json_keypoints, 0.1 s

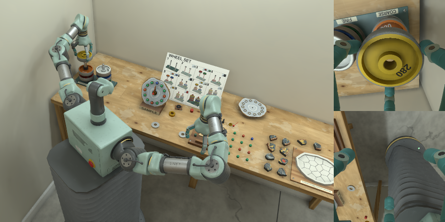R 352 -331 312, 0 1 -100, -99 17 0, 110, tips 0 -63 147, 54 31 147, -54 31 147. L 404 687 214, -1 0 -100, -70 71 1, 93, tips 0 56 147, 47 -26 147, -47 -26 147. Base. Camera -492 -802 1409, 55 46 -70, 70 -71 10
{"right": {"points": [352.4, -331.9, 431.8, 416.3, -342.3, 311.7, 288.5, -320.2, 311.9], "thumb": [0.0, -63.1, 146.8], "index": [54.4, 31.4, 146.7], "middle": [-54.3, 31.1, 146.7]}, "left": {"points": [404.9, 687.4, 334.2, 364.2, 727.6, 214.5, 443.3, 647.0, 213.9], "thumb": [0.0, 56.1, 146.6], "index": [46.9, -25.6, 146.5], "middle": [-46.9, -26.5, 146.8]}, "base": [0.0, 0.0, 0.000]}

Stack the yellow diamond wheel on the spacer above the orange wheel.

{"right": {"points": [352.5, -332.1, 431.7, 416.4, -342.4, 311.6, 288.3, -320.3, 311.9], "thumb": [0.0, -64.1, 146.8], "index": [55.1, 31.8, 146.6], "middle": [-54.6, 31.8, 146.6]}, "left": {"points": [403.9, 688.5, 319.1, 368.3, 723.4, 199.5, 436.9, 653.5, 198.8], "thumb": [0.0, 41.5, 145.7], "index": [23.5, -14.8, 143.4], "middle": [-22.8, -14.6, 143.1]}}
